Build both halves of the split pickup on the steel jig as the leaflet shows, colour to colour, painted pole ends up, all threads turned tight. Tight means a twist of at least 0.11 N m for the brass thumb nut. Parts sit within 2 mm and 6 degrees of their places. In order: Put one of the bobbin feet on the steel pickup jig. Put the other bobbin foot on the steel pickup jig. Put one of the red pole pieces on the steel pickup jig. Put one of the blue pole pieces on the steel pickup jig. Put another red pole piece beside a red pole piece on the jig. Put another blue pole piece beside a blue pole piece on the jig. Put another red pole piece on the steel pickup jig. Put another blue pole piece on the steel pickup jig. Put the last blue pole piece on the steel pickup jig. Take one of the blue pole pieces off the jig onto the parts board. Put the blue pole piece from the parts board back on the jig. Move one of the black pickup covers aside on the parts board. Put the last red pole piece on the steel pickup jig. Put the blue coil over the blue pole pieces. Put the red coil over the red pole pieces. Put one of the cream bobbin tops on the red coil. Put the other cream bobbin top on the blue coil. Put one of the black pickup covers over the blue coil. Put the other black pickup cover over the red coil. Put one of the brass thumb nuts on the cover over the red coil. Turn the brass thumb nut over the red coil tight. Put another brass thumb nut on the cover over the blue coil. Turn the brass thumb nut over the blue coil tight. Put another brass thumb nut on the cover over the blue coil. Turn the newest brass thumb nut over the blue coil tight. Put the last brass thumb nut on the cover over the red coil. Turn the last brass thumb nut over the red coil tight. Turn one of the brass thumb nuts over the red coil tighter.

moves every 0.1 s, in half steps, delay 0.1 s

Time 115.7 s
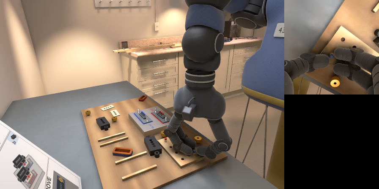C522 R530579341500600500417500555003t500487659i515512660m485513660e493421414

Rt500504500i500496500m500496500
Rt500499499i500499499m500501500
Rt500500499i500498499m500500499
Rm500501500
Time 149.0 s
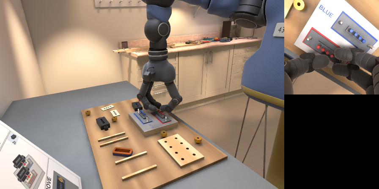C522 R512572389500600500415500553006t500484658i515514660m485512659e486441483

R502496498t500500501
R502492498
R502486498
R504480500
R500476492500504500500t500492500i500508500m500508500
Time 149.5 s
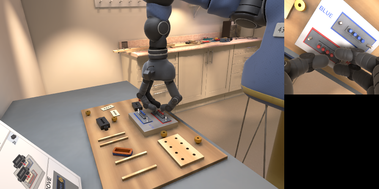C522 R512571389500600500415500553008t500484659i515514660m485514660e486441483

R491474478500516500500e504484494
R476474457500534500500e499484474
R463478434500552500500e490490454
R454486416500566500500e483500435
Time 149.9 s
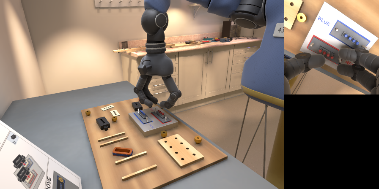C522 R509566384500600500423500564022t500477659i515521660m485521660e487437480

R446494403500576502500e477508425
R444502401500580502500e478516419
R444508399498580502500e478522419
R450516410498572502500e479530427
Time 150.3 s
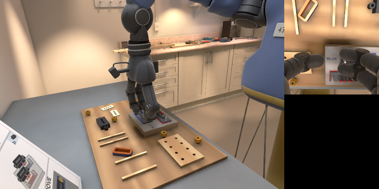C522 R497565364501600501469499595023t500476659i515522660m485522660e482437462

R457526424498562502500e481536435
R468530445498546502500
R483532467498526502500
R495526484498512502500
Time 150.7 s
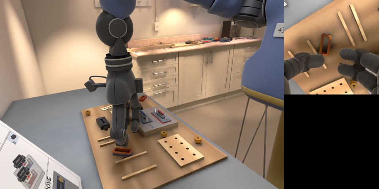C522 R487570347501600501516499599024t500476659i515522660m485522660e479443447

R500516494
R502506498
R502500500500500502500
R502498500
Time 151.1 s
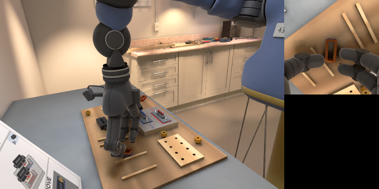C522 R486575345500600500521500598023t500476659i515522660m485522660e477447445

hold
hold
R500500500
R498502500500502500500
R496504500
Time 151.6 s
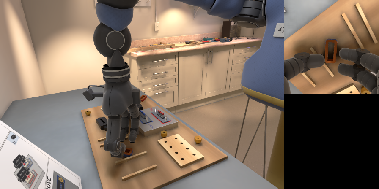C522 R486575345500600500521500598023t500476659i515522660m485522660e477447445

R498506500
R500508500
R502508500
R502506498
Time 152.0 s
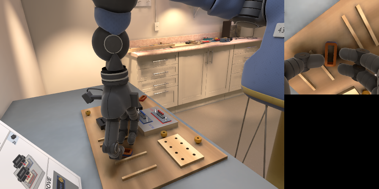C522 R485577345500600500522500598023t500476659i515522660m485522660e477448445

R502504498
hold
hold
Rt500506500i500495500m500496500
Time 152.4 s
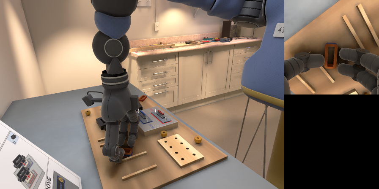C522 R485578345500600500522500598023t500476659i515522660m485522660e476449444

Rt500507500m500495500
Ri500495500m500495500
Rt500504500i500494500m500495500
Rt500500499i500498499m500499499
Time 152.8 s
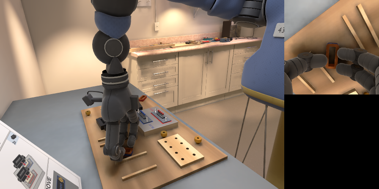C522 R485578345500600500522500598015t500481660i515519661m485519661e476449444

Rt500502497i500497497m500497498
Rt500504496i500496497m500496497
Rm500497498
Rt500506497i500496498m500496498
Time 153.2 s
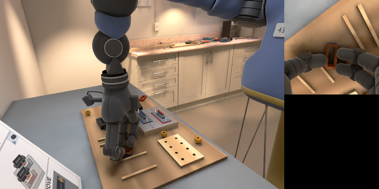C522 R485578345500600500522500598015t500480659i515518660m485518660e476449444

hold
hold
R502494500
R502488500
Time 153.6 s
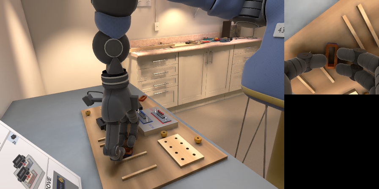C522 R485578345500600500522500598015t500480659i515518660m485518660e476449444

R502482498
R504476500500502500500
R506468508502508500500
R511460523502516498500e509476522
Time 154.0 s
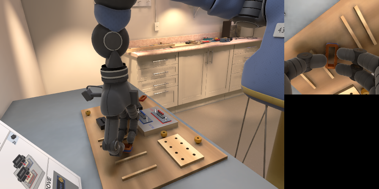C522 R485574346500600500524500597015t500480659i515518660m485518660e477448445

R520458551504536496500e510478548
R529462577506554494500e511484569
R534472600508568492500e520472583
R535482608508574490500e522482597
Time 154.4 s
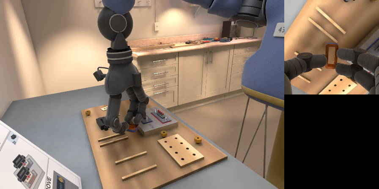C522 R489566359504600503553496585015t500480659i515518660m485518660e479442456

R536490600507570488500e517508603
R530498583504560490500
R521504561504544492500
R514508541504528494500
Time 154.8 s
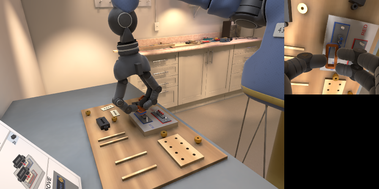C522 R496565380511599502586489550015t500480659i515518660m485518660e484442478

R509508518502514496500
R506506504
R504502500502500498500
hold
